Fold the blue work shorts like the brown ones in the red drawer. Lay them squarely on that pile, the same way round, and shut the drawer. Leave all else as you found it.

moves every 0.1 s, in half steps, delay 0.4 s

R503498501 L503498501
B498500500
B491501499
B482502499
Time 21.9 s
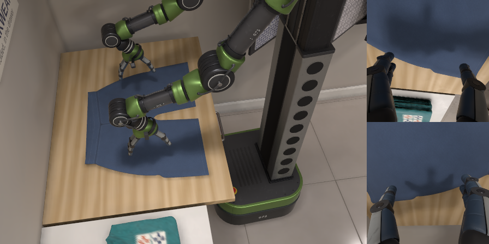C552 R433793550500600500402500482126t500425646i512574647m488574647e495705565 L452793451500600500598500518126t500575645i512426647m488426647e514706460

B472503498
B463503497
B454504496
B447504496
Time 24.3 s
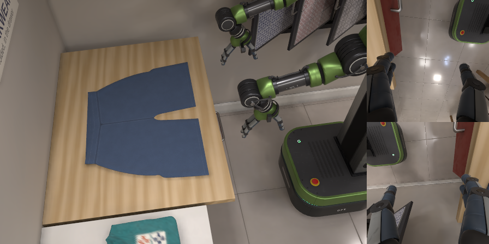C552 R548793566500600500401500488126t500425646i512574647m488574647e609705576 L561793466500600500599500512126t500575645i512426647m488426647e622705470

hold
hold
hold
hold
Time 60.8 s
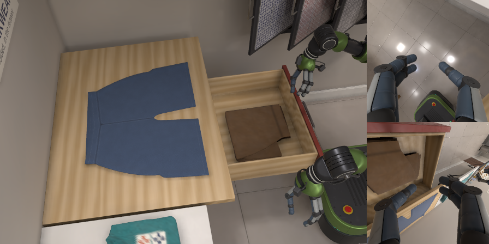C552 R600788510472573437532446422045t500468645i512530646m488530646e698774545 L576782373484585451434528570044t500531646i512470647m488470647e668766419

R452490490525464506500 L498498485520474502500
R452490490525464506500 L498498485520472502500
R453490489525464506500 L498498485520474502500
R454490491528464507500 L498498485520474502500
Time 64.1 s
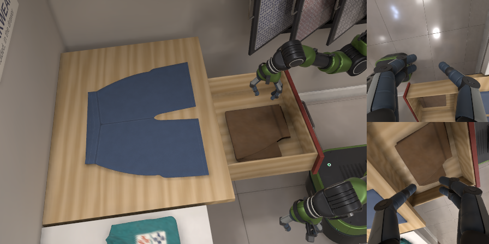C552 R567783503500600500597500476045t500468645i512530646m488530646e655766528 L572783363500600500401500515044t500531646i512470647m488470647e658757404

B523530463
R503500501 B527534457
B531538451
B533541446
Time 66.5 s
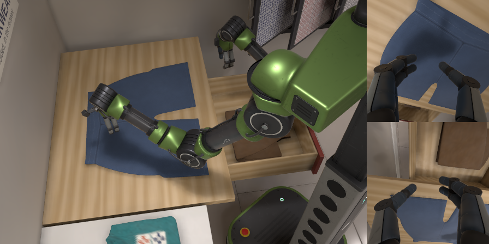C552 R529783555500600500531500405045t500468645i512530646m488530646e599766492 L413783476500600500461501592044t500531646i512470647m488470647e496757423

B525532459
B521527465
B517522471
B513518478
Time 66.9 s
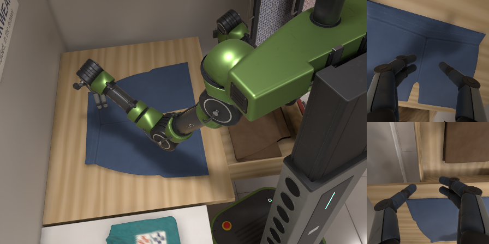C552 R529783565500600500515500401045t500468645i512530646m488530646e588766493 L402783506500600499476501597044t500531646i512470647m488470647e475757441

B510513484
B506507491
hold
hold
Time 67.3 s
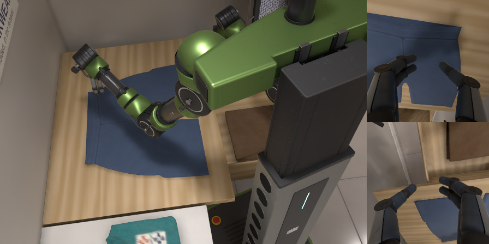C552 R530783571500600500506500400045t500468645i512530646m488530646e581766493 L397783524500600499485501599044t500531646i512470647m488470647e463757454

hold
hold
hold
R491500501 L497502502
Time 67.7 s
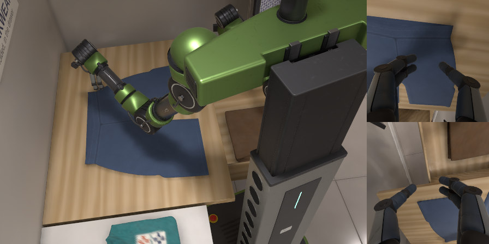C552 R530783573500600500503500400045t500468645i512530646m488530646e579766494 L396783530500600499488501599044t500531646i512470647m488470647e459757459

R480500505 L493502507
R459500509500498500500 L485508514
R438504514 L475512520
R419508517500496500500 L466520525
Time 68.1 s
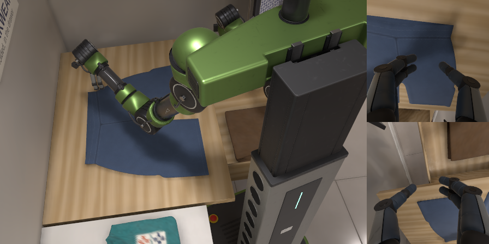C552 R530783573500600500503500400045t500468645i512530646m488530646e579766494 L397783530500600500488500599044t500531646i512470647m488470647e459757459

R407512520500496500500 L461526529
R405518521501496502500 L461530531
R409522521501496502500 L464534529
R417528518501494502500 L469534526501502502500
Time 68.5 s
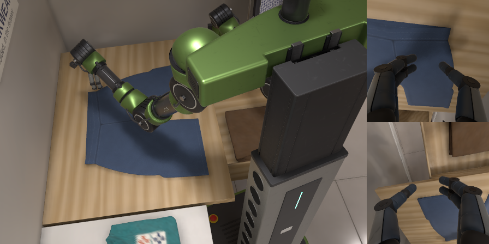C552 R524783574500600500504500400045t500468645i512530646m488530646e575764496 L394784532500600499488501599044t500531646i512470647m488470647e458756460

R423530517 L471536522
R430534515501494502500 L477538519
R434538515 L480540517
R440540513501496502500 L485542514
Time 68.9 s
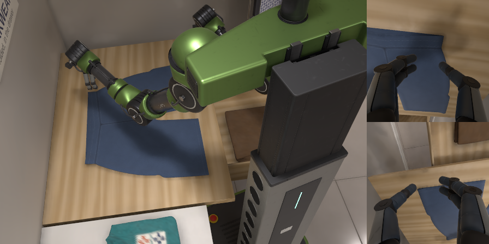C552 R508786578501600500506500400045t500468645i512530646m488530646e566758501 L387790537500600499488501599044t500531646i512470647m488470647e453751464

R446544512501496502500 L488542512
R454550509 L492546510
R461558510 L495546508
R469564507 L499546506
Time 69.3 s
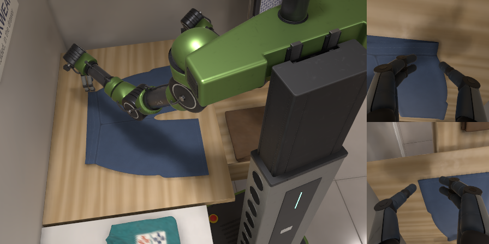C552 R494793581501600499509499400045t500468645i512530646m488530646e559753505 L382797541500600499489501599044t500531646i512470647m488470647e450747466

R475564506 L499544503
R485554502 L501532502
R491536501 L500522500
R497520499
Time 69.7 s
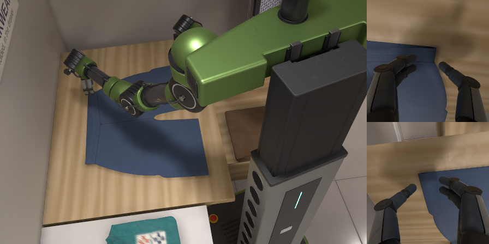C552 R486802583500600499511499401045t500468645i512530646m488530646e553747507 L380805543500600499489501599044t500531646i512470647m488470647e448744468

hold
hold
hold
hold
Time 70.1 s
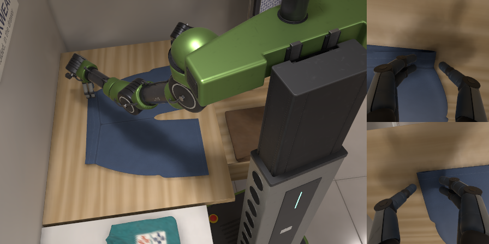C552 R483811584500600500511500401045t500468645i512530646m488530646e550743509 L380811543500600500489500599044t500531646i512470647m488470647e447742469

hold
hold
L506496499
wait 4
R503500498 L502498499
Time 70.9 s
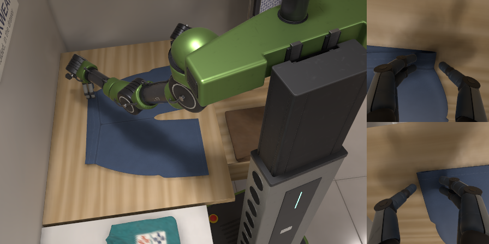C552 R483812584500600500511500401045t500468645i512530646m488530646e550743510 L380812543500600500489500599044t500531646i512470647m488470647e447742469

R503502498 L502502499
R503506498 L502504499
R503508498 L503508498
R503510498 L503508498
R503510498 L503510498
R503508498 L503508498
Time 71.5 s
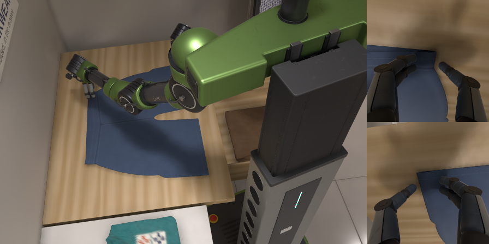C552 R483812584500600500511500401045t500468645i512530646m488530646e550743510 L380812543500600500489500599044t500531646i512470647m488470647e447742469

R503506498 L503506498
R503506498 L503506498
hold
Ri500501501m500501501
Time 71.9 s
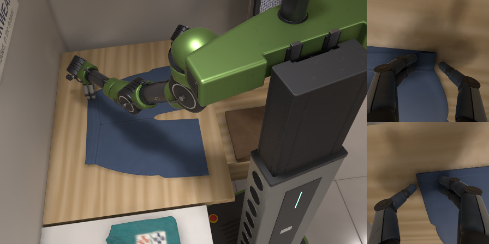C552 R483814584500600500511500401045t500468645i512530646m488530646e549742510 L380814543500600500489500599044t500531646i512470647m488470647e446742470

Li500499501m500499501
Ri500502501
L503506498502500499500
Lm500499501
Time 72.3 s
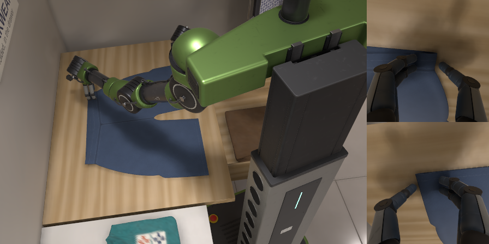C552 R483814583500600500511500401045t500468645i512530646m488530646e549741510 L380814543500600499489501599044t500531646i512470646m488470646e446741470

hold
Rm500501501 Li500499501
R502506496t500504500i500496500m500495500 L505506497500500500500t500494500i500505500m500505500
R503506493497500499500 L504506495497500499500
R503506493494500499500t500504500i500495500 L504506495494500499500t500494500i500505500m500505500
R503506493492500498500t500504500i500496500m500495500 L504506495493500500500t500494500i500505500m500505500
R504504495t500504500i500496500m500496500 L504506495493500500500t500494500i500505500m500505500
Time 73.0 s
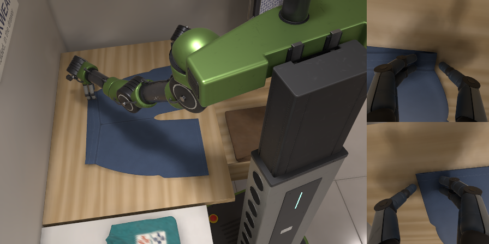C552 R483814584500600499511499401045t500468645i512530646m488530647e549741510 L380814543500600499489501599044t500531646i512470647m488470647e446740470

R505504492i500496500m500496500 L505506492t500494500i500505500m500505500
R505506490497500499500t500504500i500496500m500495500 L505506490t500494500i500505500m500505500
R504506488t500504500i500496500 L506506487t500494500i500505500m500505500
R504506488i500496500m500495500 L506506487t500494500i500505500m500505500
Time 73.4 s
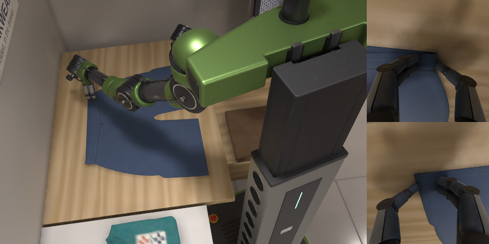C552 R483814583500600496511496401036t500473645i512526646m488526646e548740511 L380814543500600496489504599033t500524646i512474647m488474647e445739471

R504506488t500504500i500496500m500495500 L504506488t500494500i500505500m500505500
R505506490i500496500m500495500 L505506490t500494500i500505500m500505500
R505506490t500504500i500496500m500495500 L505506490t500494500i500505500m500505500
R505506490i500496500m500495500 L505506490t500494500i500505500m500505500
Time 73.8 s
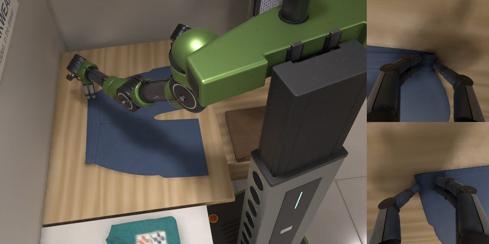C552 R483814582501600495511495401029t500476645i512521646m488522646e548740511 L380814542500600495489505599022t500518646i512479647m488479647e445740471

R505506490t500504500i500496500m500495500 L505506490t500494499i500505500m500505500
R505506490i500496500m500495500 L505506490t500493499i500505500m500505500
R505504490t500504500i500496500m500495500 L505506490t500494499i500505500m500505500
Rm500495500 Lt500498500i500505500m500505500
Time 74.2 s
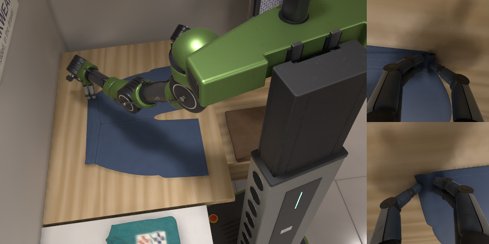C552 R483814581501600495511495401021t500479645i512517646m488517646e549741510 L380814541500600495489505599011t500512646i512484647m488484647e446741470

Rt500504500i500496500m500495500 L505506492t500499499i500506500m500506500
Rt500504500m500495500 Li500506500m500506500
R505506497i500497500m500495500 Li500507499m500507499
Rt500504500i500496500m500495500 Li500507499m500502499
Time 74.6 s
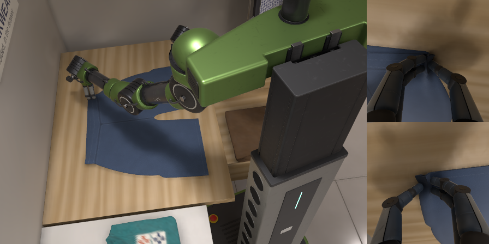C552 R483814580501600495511495401013t500482645i512512646m488512646e549743509 L380814540500600495489505599004t500509647i512488647m488488647e446742469

Rt500504500m500499500 Lt500488495i500509496m500508496
Rt500505500i500496501m500501500 Lt500478489i500515492m500515493
Rt500505500i500496500 Lt500472484i500521489m500521490
R504506500t500505500i500495500
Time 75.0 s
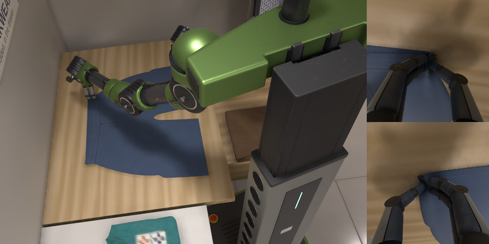C552 R483814579500600495511495401006t500486645i512509646m488508647e550743509 L380814539500600495489505599004t500512647i512491648m488491648e447743469

Rt500506500i500499500
Rt500503499i500498499m500499500 Lm500520490
Rt500512494i500490496m500491497
Rt500521489i500483492m500483493
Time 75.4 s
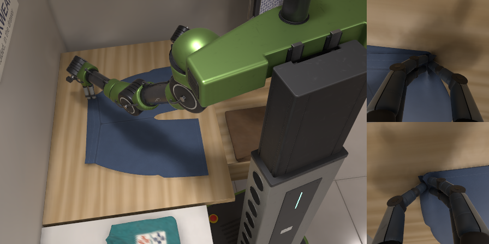C552 R483814579501600495511495401003t500488646i512507647m488509647e550743509 L380814539500600494489506599001t500509646i512492647m488492647e447743469

R505502497t500526484i500478489m500479490 L503502498
R503494498 L503498498
R503478498t500526485 L504490495502500499500
R502460496503500501500 L506480494
R502440492 L506468491503500501500
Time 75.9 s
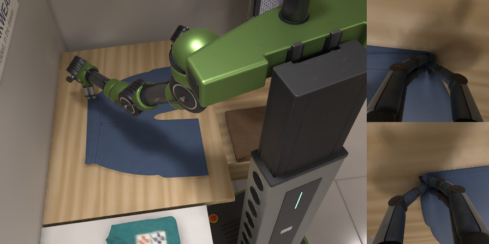C552 R483814579501600495511495401000t500490646i512506647m488509647e550743509 L380814539500600494489506599000t500509645i512492647m488492647e447743469

R503428486 L506456487503500501500
R504418479503498501500 L506450482506500501500
R503414475504498500500 L505446481
R504414465504500500500 L505448478504500500500
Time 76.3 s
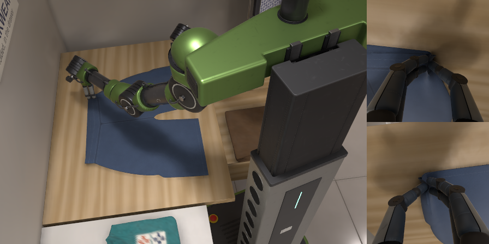C552 R483810579501600495511495401000t500490646i512506646m488508646e550744508 L380812539501600495489505599000t500509645i512492647m488492647e447744468

R507414458504500500500 L503448475504500500500
R508416453 L506452471
R510418447503500501500 L504452469503500501500
R509420445 L506452468
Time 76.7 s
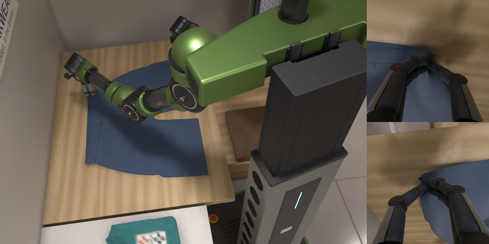C552 R483797576500600497511497401000t500490646i512506646m488508646e552748505 L381805536500600497489503599000t500509645i512493647m488492647e450748465

R509422443 L505454466
R508424441 L506454464
R509426438 L506456464
R510432435 L506458461
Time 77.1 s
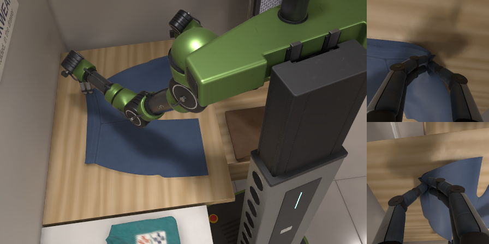C552 R484783568500600500511500401000t500490646i512506646m488508646e553751501 L381797532500600500489500599000t500509645i512493647m488492647e451751462

R509436431 L505460459
R510440428502500499500 L506462456502500499500
R511444425 L508466455
R511446423502500499500 L509468454503500501500
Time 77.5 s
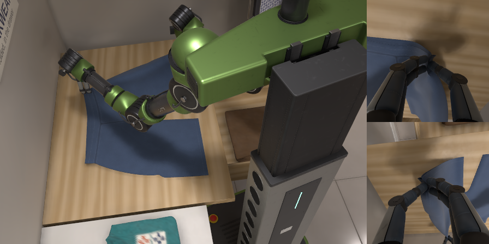C552 R485771558499600500511500401000t500490646i512506646m488508646e553752497 L382790526500600500489500599000t500509645i512493647m488492647e452753459

R512450420502500499500 L507470454503500501500
R512454420502500499500 L507472454503500501500
R511460423502500499500 L507476454
R509466431502500499500 L507478458503500501500
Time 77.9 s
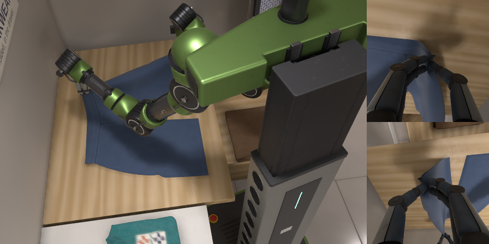C552 R486762548500600501511501401000t500490646i512506646m488508646e552753493 L383784520500600501489499599000t500509645i512493647m488492647e453755455

R508474441 L505482466
R507482458 L506488475
R506488471500500500500 L504492483
hold
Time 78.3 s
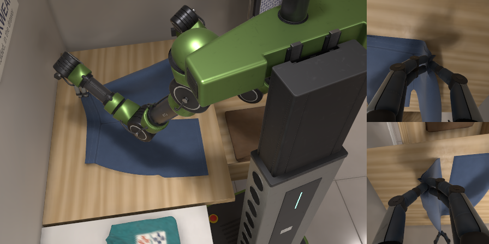C552 R488754534500600503511503401000t500490646i512505646m488508646e550755488 L384780512499600502489498599000t500509645i512493647m488492647e454757451

hold
hold
R503498498
hold
